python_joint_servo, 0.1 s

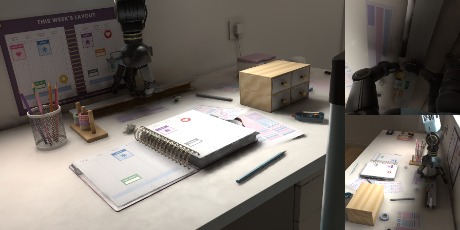R joints 24 82 -3 76 9 22 -24, 708 -318 36, 1 0 -100, 99 -15 1, 10, tips 0 -19 158, 30 111 168, 0 15 158, -30 111 167. Torso joints 803. Base. Camera -101 385 361, 65 -68 -36, -74 -66 -9
arm.servo_j([0.420, 1.429, -0.055, 1.318, 0.151, 0.385, -0.417])
arm.gripper.move(0.010)
arm.move_thumb(0.000, -0.019, 0.158)
arm.move_index(0.030, 0.111, 0.168)
arm.move_middle(0.000, 0.015, 0.158)
arm.move_ring(-0.030, 0.111, 0.167)
torso.move(0.803)
base.move(0.000, 0.000, 0.000)

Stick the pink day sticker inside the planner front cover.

arm.servo_j([0.420, 1.421, -0.055, 1.326, 0.151, 0.387, -0.417])
arm.gripper.move(0.007)
arm.move_thumb(0.000, -0.017, 0.157)
arm.move_middle(0.000, 0.014, 0.158)
